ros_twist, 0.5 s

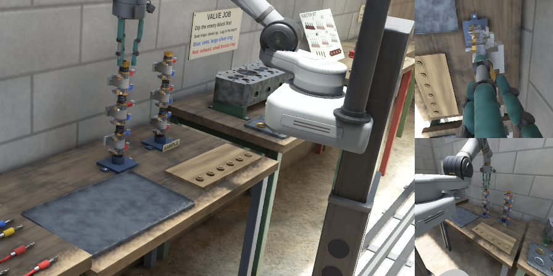R 664 -16 363, 1 1 -100, 91 42 2, 39. Base. Camera -172 1478 812, 31 -87 -37, -92 -38 12

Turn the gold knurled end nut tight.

twist: {linear: {x: -0.001, y: 0.000, z: 0.000}, angular: {x: 0.00, y: 0.00, z: 0.00}}
gripper: {position: 0.021}
cmd_vel: {linear: {x: 0.000, y: 0.000}, angular: {z: 0.000}}
